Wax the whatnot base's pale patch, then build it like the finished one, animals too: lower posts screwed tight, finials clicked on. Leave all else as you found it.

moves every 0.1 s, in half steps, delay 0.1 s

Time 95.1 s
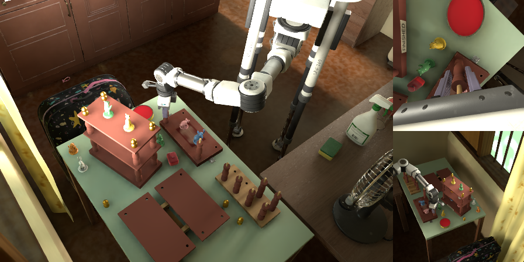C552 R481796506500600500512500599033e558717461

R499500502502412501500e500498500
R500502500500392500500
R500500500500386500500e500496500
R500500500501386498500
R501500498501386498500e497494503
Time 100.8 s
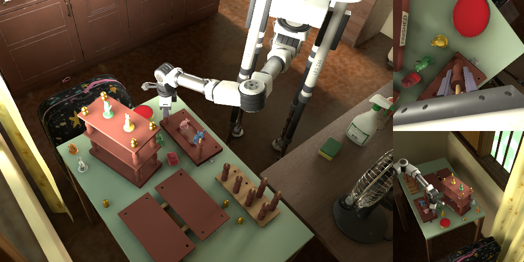C552 R482796506500600500505500600024e558716461

R498500499500452500500
R499502502502410501500e500500500
R500500500502392501500
R502500501501386498500
R500500500501386498500e500498500
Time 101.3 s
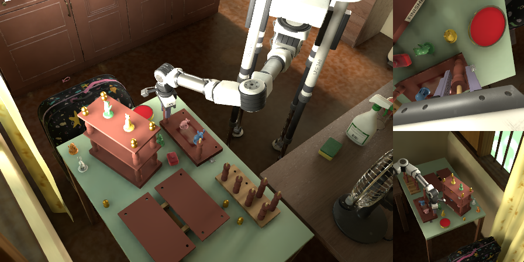C552 R481796506500600500448500586033e558716461

R500500500500386500500
R500500500500384500500e500496500
R500500500500384500500
R500500500501384498500e497492503
R500500500501384498500
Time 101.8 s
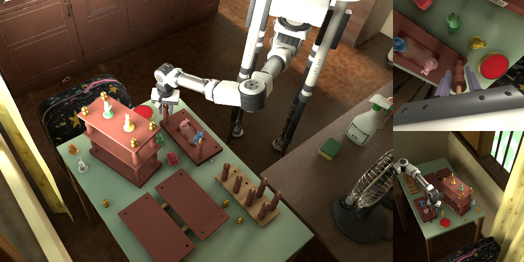C552 R481796506500600500400500497033e558716461

R500500500498386499500
R500500500500386500500e497498501
R500500500500384500500
R500500500500384500500e500496500
R500502500501386498500
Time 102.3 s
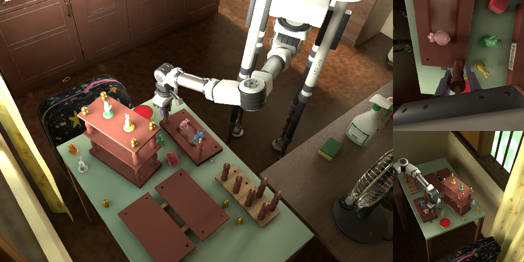C552 R481796506500600500454500411033e557715461

R500500500501386498500e497492503
R500500500500384500500
R500498500500384500500
R500498500500384500500e500496500
R500500500501386498500
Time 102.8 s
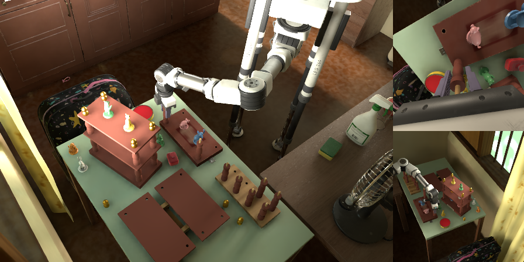C552 R481796506500600500555500416033e557715461

R499500502501386498500e500494500
R500500500500384500500
R500500500500386500467e497492503
R500500500500400500500
R500500500500424500500
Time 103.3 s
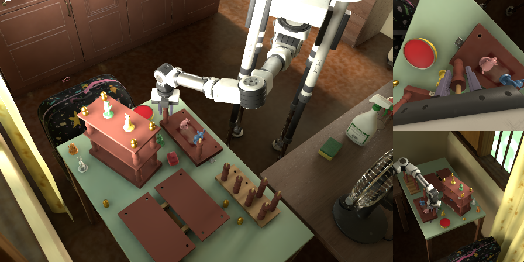C552 R481796506500600500600500505033e557713462

R500500500500484500500
R500500500500546500500e500498500
R500500500500588500500
R500500500500608500500e497502501
R500500500500614500500
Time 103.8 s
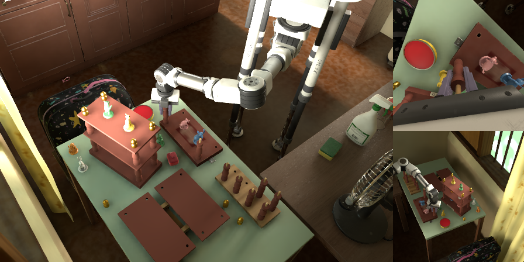C552 R481796506500600500599500483024e557713462

R500500500500616500500e500500500
R500500500500616500500
R500500500499616502500e500502500
R500500500500614500500
R501500498500614500500e500500500
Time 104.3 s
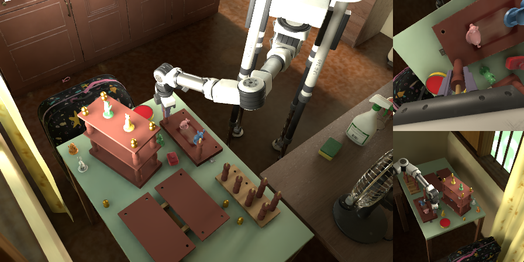C552 R481796506500600500533500406024e557714462

R501500498501616503500
R501500498502616501500e503498499
R501500498502614501500
R501500498502614501500e506504496
R501498498502616501500
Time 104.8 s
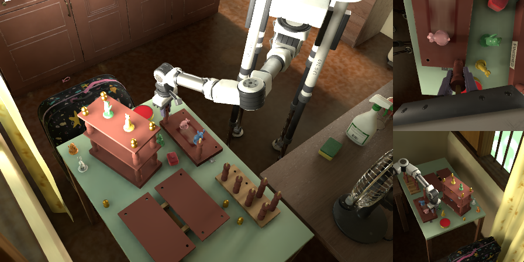C552 R481797507500600499434500425024e557715462

R501498498502616501500e503500499
R501498498502614501500
R501498496502616501500e503500499
R500498496502616501500
R499498497502616501500e500500500
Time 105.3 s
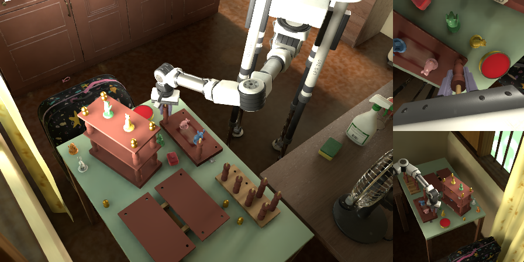C552 R482797507500600500402500520024e557716461

R501498498500616500500
R500498500499618502500e500500500
R502500501499618502500
R503500499500616500500e500500500
R503500499502606501500
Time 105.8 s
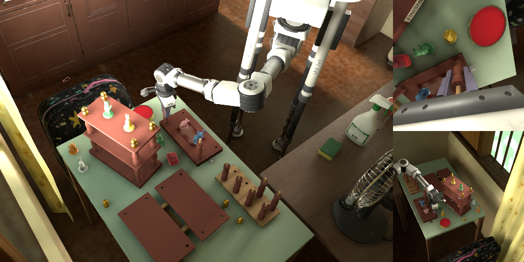C552 R481797506500600500468500595025e557717461

R501500498502586501500e500500500
R501500498500552500500
R501500498500522500500
hold
hold
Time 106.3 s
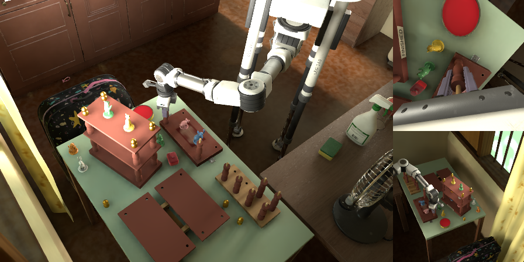C552 R481797507500600500519500598024e557716461

R501500498500500500518
hold
hold
hold
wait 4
R500472500
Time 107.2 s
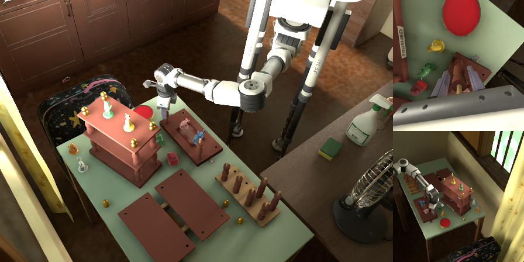C552 R482797506500600500519500598042e558716461

R500438500
R500404500500492500500e511446500
R500384500500482500500e512434502
R503372497500472500500e516432504
R511378489501462498500e522432504
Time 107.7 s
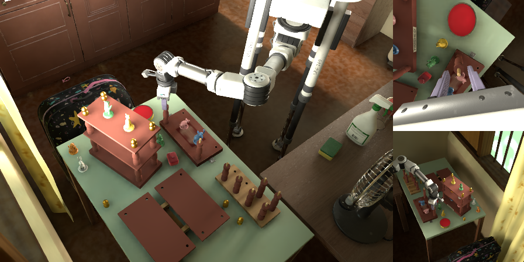C552 R481778506500600500513500599042e560707461

R537404465501446498500
R564434439500434500500
R583466423500428500500e606470470
R592490418501430498500e613474475
R595500415501430498500e618492477
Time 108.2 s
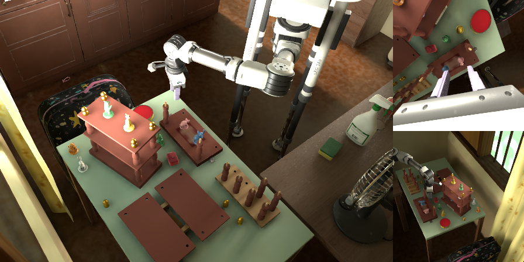C552 R496756492499600500456500590042e583692456

R593502414501430498500e616516478
R593502414501430498500
R595502415501432498500
R595500415498432499500e612492511
R595500415498430499500e606488520
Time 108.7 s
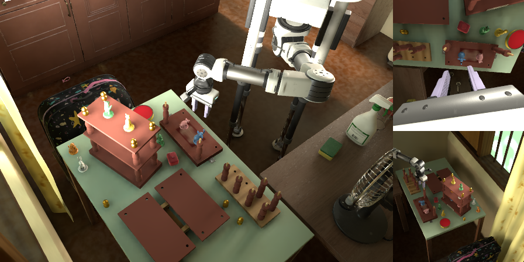C552 R521756470500600501411500546042e614694454

R593500414500430500500e599488526
R593500414501432498500e592490529
R593500414501432498500e582492532
R593500414500430500500e575494533
R593500414500430500500e567496532
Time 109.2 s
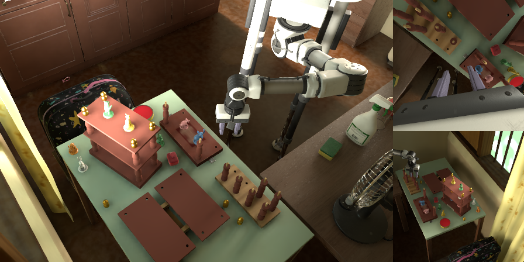C552 R544756449500600500401500489042e634692461

R593500414499432497500e559496531
R593500414499432497500e553520523
R590506417500430500500e547530518
R577532429500426500500
R558562445500424500500
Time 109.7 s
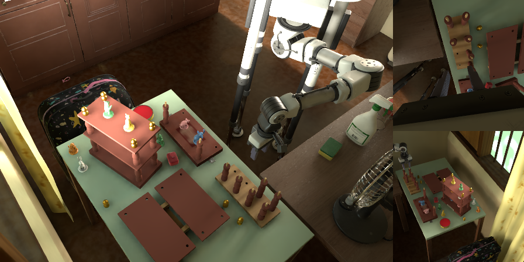C552 R569756426500600500428500431042e650695468

R531594469499426497500e508534495
R511612487499434497500e500538489
R499598497500456500500e494536487
R498568499500480500500
R500534500
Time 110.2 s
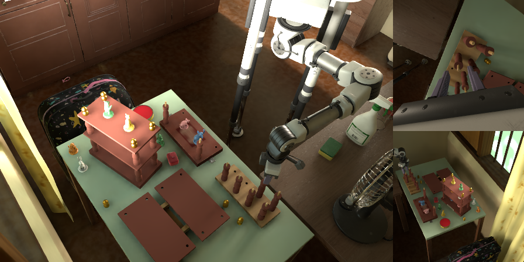C552 R577779418500600500480500402042e652704467

hold
hold
hold
hold
R500510500
R498522499
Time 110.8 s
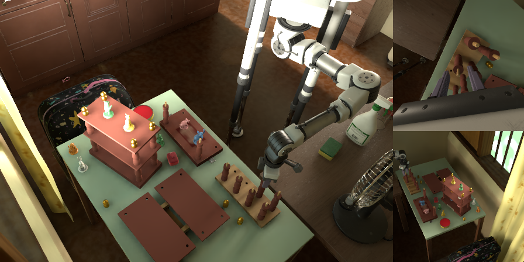C552 R577784418500600500482500402042e652706466

R498536499
R500542500
R499548502500498500500e496522494
R500544500e499516497
R500536500
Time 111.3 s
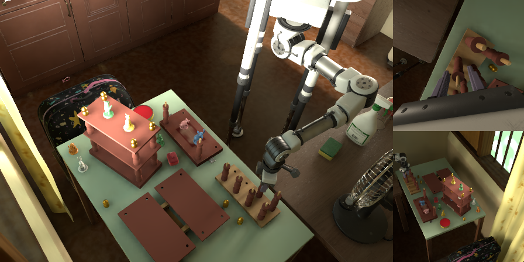C552 R577794418500600500482500402042e651712465

R500524500
R500512500
R500504500
hold
R500500500500500500460
R500500500500500500460
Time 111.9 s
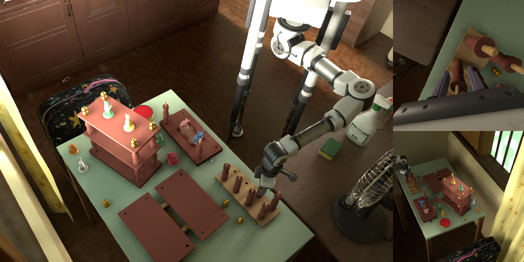C552 R577799418500600500482500402042e651714464

R500500500500500500460
hold
R500500500500500500472
hold
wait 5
R500486500
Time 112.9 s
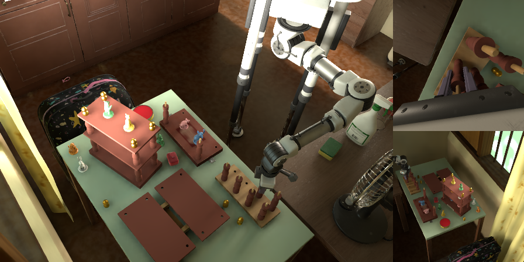C552 R577799418500600500482500402024e651714464

R497472503500498500500
R488462515500484500500
R478462530500466500500e496472500
R465472546500446500500e494470500
R456486558500432500500e487478495
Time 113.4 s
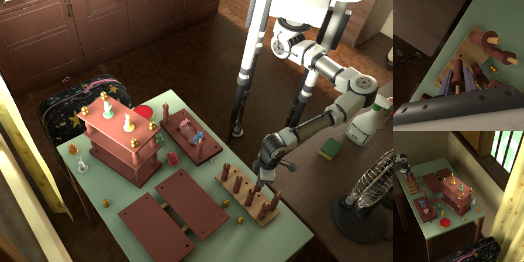C552 R573791423500600500500500400024e651710465

R454494564502428501500e482488491
R454492564502426501500e480488490
R451492565500426500500e475486488
R451492565501426498500e471486487
R452492563502426501500e471490487
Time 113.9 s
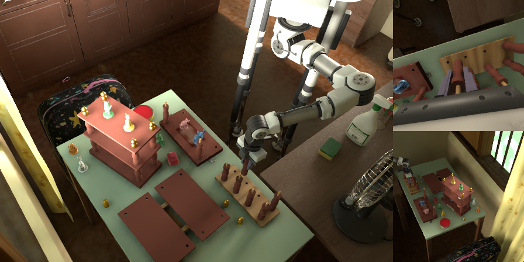C552 R561789440500600499562499421024e646705463

R454492564502426501500e469490486
R454492564500426500500e461486485
R452494563500426500500e457486483
R452494563500426500500e451490483
R454492564502426501500e450488485
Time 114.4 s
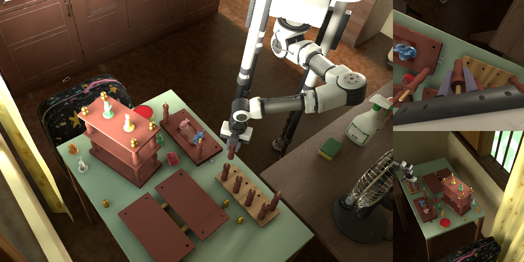C552 R548787456500600499597500477024e636702458

R454496564502426501500e450490485
R455502560500430500500e446498484
R469520542500452500500e458510486
R486536520500476500500
R496528505
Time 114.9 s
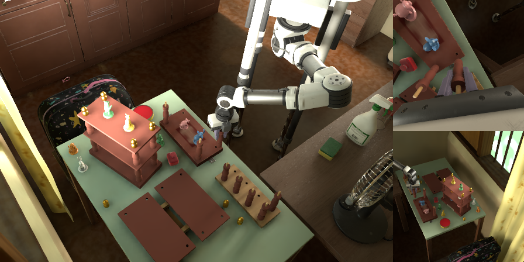C552 R538789470500600500595500532024e623700454

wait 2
R500500500
hold
R499502504
R497502507
R496502509
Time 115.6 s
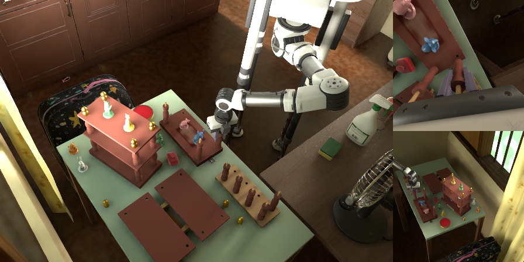C552 R538791471500600500594500533024e622703453

R497502507
R497502507
R496502509
R496502511
R496504509
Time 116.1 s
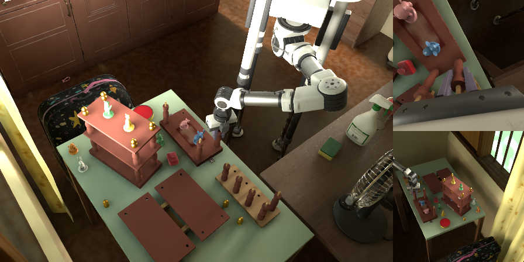C552 R537792473500600500594500533024e620703453

R498506506
R499508502
R500510500
R501510498
R501510498
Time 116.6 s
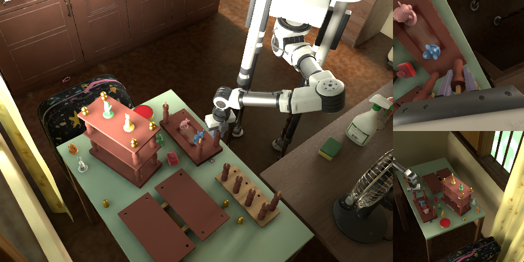C552 R536794475500600500594500533024e619704452

R500500500
hold
hold
hold
hold
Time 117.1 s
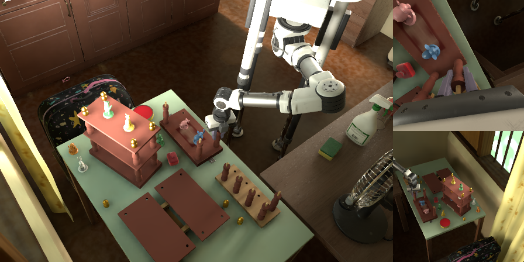C552 R536794475500600500594500533024e619705452

hold
R500500500500534500500
R500500500500570500500e500500500
R500500500500596500500
R500500500500610500500e497494501
R500500500500616500500
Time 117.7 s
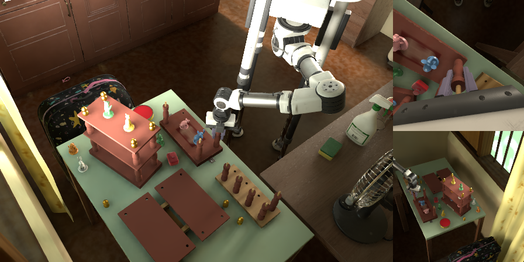C552 R536794475500600500598500480024e619705452

R500500500500618500500e500498500
R500500500500620500500e500496500
R500500500500620500500
R500500500500618500500e497496501
R500500500500618500500
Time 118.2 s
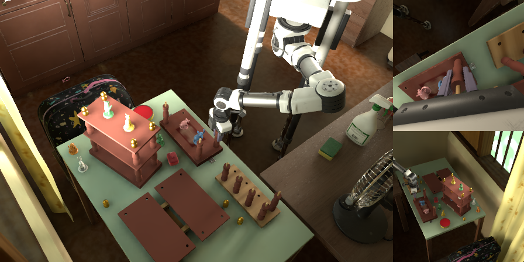C552 R536794475500600500528500404024e619705453

R500500500500620500500e500498500
R500500500500620500500e500496500
R500500500500618500500
R500500500500618500500e500498500
R500500500500620500500
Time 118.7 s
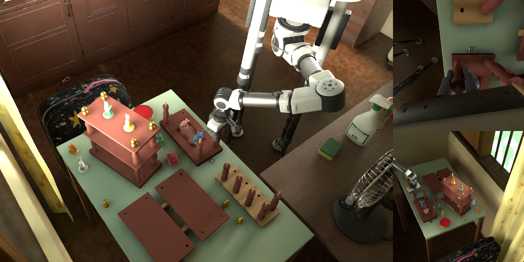C552 R536795475500600500428500431024e619704453

R500500500500620500500e497496501
R500500500500618500500
R500500500500618500500e500498500
R500500500500620500500e500494500
R500500500500620500500
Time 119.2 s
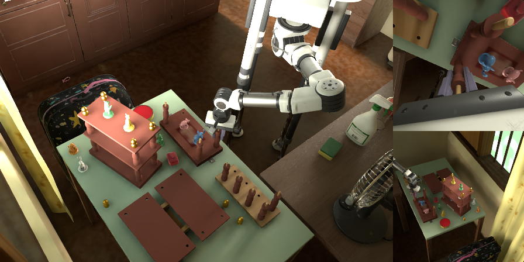C552 R536795475500600500405500532024e619704453

R500500500500620500500e500500500
R500500500502616501500e497496501
R500500500500604500500
R500500500500586500500
R500500500502552501500
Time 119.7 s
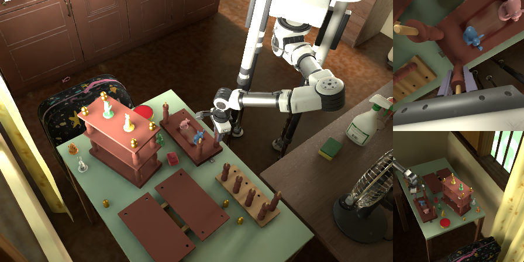C552 R536795475500600500478500598024e618703453

hold
hold
hold
R500500500500494500510
R500500500500486500509e493494502
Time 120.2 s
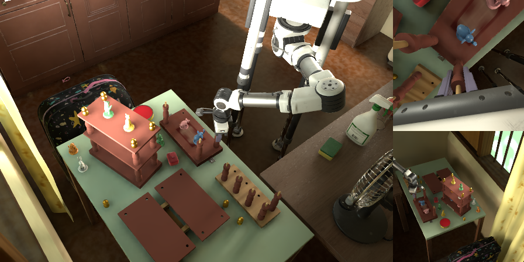C552 R536795475500600500493500600024e619704453

R500500500500464500500
R500500500500440500500
R500500500500414500500e500502500
R500500500500394500500
R500500500500386500500e500498500
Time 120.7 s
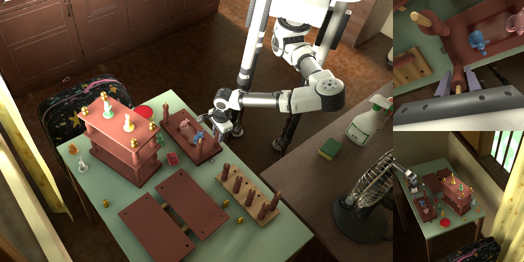C552 R536795475500600500443500582033e618704453

R500500500500384500500
R500500500500382500500e500500500
R500500500500382500500
R500500500500384500500e497498501
R500500500500384500500
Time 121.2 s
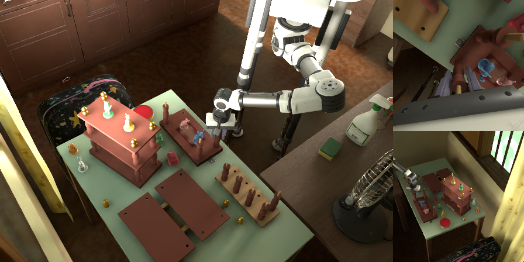C552 R536795475500600500402500479033e619704453

R500500500500382500500e500500500
R500500500500382500500
R500500500500382500500e500500500
R500500500500384500500
R500500500501384498500e498500499
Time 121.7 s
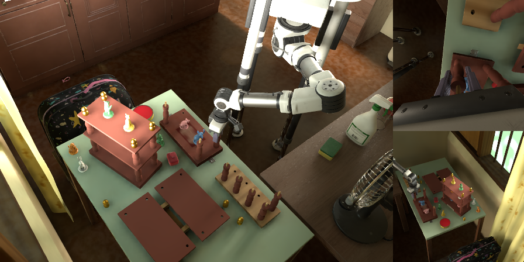C552 R536795475499600500462499407033e619704453

R500500500501382498500
R500500500500382500500e500502500
R500500500500384500500
R500500500500384500500e500500500
R500500500500382500500
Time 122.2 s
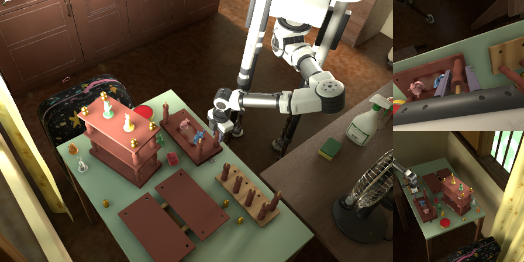C552 R536795475500600500563500422033e619705452

R499500502500382500500e500500500
R500500500500382500500
R500500500500384500500
R500500500500386500467e500504500
R500500500500398500500
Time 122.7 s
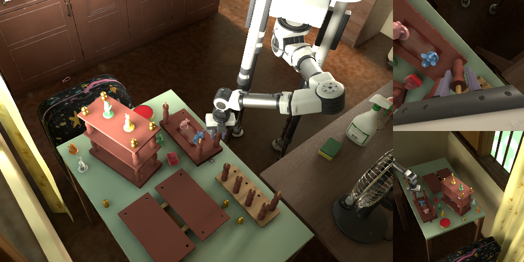C552 R536795475500600500598500519033e619706452

R500500500500420500500
R500500500500484500500e500498500
R500500500500548500500
R500500500500590500500e496494500
R500500500500608500500
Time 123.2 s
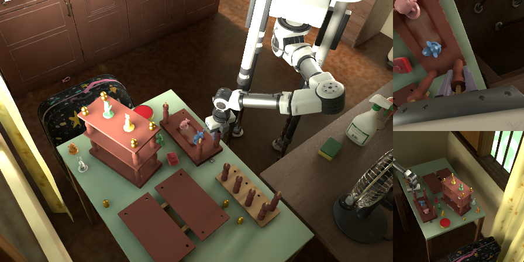C552 R536795475500600500596500527024e619706452

R500500500500616500500e500494500
R500500500500618500500
R500500500500618500500e500494500
R500500500500618500500
R500500500500618500500e500494500
